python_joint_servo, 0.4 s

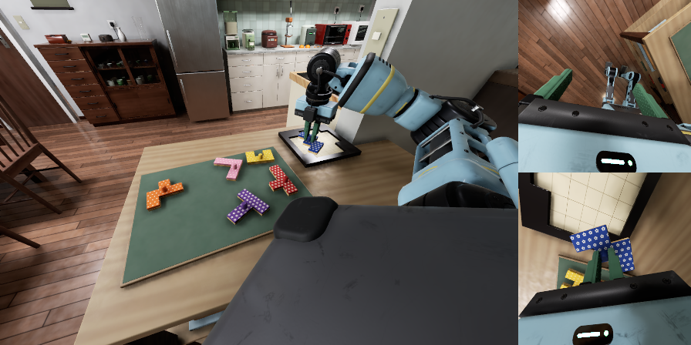R joints 143 100 -91 108 -92 108 -80, 351 -585 94, 0 -7 -100, -100 5 0, 14. L joints 157 53 -75 116 -51 115 -105, 361 246 287, 0 0 -100, 0 -100 0, 110. Torso joints 284. Base. Head -55 42. Camera 199 -69 392, 43 -61 -67, -82 -57 0
right.servo_j([2.492, 1.746, -1.586, 1.892, -1.602, 1.881, -1.389])
right.gripper.move(0.014)
left.servo_j([2.743, 0.925, -1.305, 2.025, -0.888, 2.013, -1.832])
left.gripper.move(0.110)
torso.move(0.284)
base.move(0.000, 0.000, 0.000)
head.move(-0.961, 0.732)

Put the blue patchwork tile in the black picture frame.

right.servo_j([2.458, 1.768, -1.539, 1.570, -1.708, 1.900, -1.279])
right.gripper.move(0.000)
left.servo_j([2.747, 0.922, -1.304, 2.020, -0.885, 2.016, -1.831])
torso.move(0.283)
